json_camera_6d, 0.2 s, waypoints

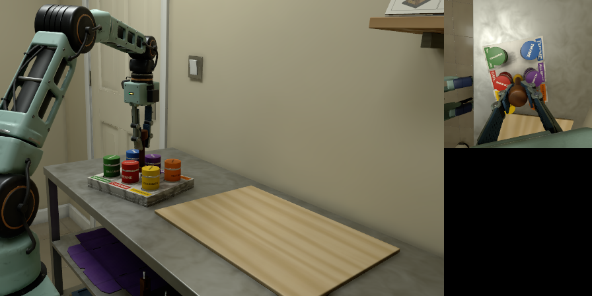R -242 -17 1212, -5 96 26, 46 -21 86, 29. Base. Camera 450, 5 -97 -25
{"arm": {"position": [-0.242, -0.017, 1.212], "rotation": [-0.885, -0.165, 0.435, 0.463, -0.207, 0.862], "gripper": 0.029}, "base": [0.000, 0.000, 0.000]}

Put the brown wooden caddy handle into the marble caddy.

{"arm": {"position": [-0.243, -0.007, 1.214], "rotation": [-0.885, -0.165, 0.435, 0.463, -0.207, 0.862], "gripper": 0.014}, "base": [0.001, 0.001, 0.000]}
